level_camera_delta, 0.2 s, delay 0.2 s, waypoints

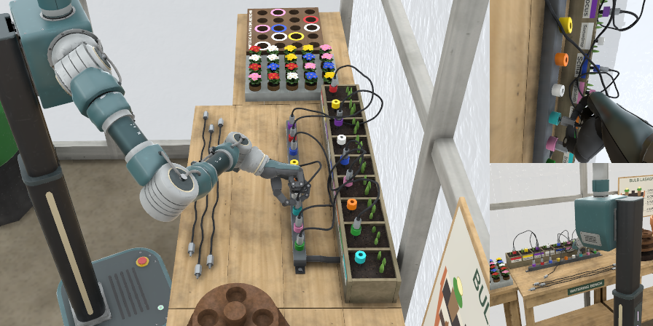R 107 1123 1080, 40 59 -70, 88 -2 48, 2, tips 18 35 107, 18 59 108, 6 45 63, -11 43 55, -22 42 50. Base. Camera 1192, -2 67 74, 100 3 0

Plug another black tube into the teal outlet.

R496503504516499510498t503516490i503485491m500500500r500500500l501500501 B500500500
